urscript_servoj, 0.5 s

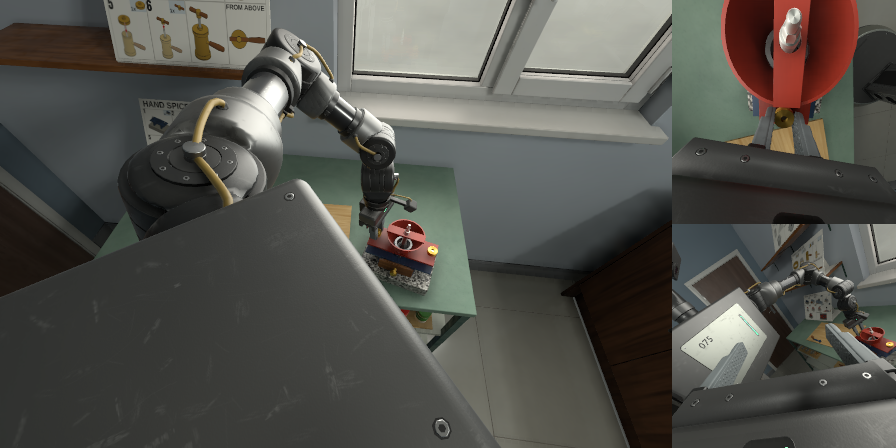R joints 49 37 -16 126 -63 42 -79, 362 -103 602, -37 93 -7, 88 32 -36, 110. L joints 76 59 -117 99 -45 -11 -118, 433 420 130, 6 -9 -99, -90 -44 -1, 25. Torso joints 942. Head 60 54. Camera 88 62 828, 30 51 -81, 86 -51 0
servoj([0.8490, 0.6412, -0.2871, 2.1909, -1.1005, 0.7322, -1.3711]) # right
rq_move(0) # right
servoj([1.3237, 1.0258, -2.0498, 1.7223, -0.7932, -0.1853, -2.0527]) # left
rq_move(198) # left
set_torso([0.942])
set_head([1.0390, 0.9416])

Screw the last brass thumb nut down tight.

servoj([0.8502, 0.6398, -0.2872, 2.1925, -1.1001, 0.7303, -1.3683]) # right
servoj([1.3381, 1.0235, -2.0744, 1.7277, -0.7790, -0.1900, -2.2054]) # left
rq_move(162) # left
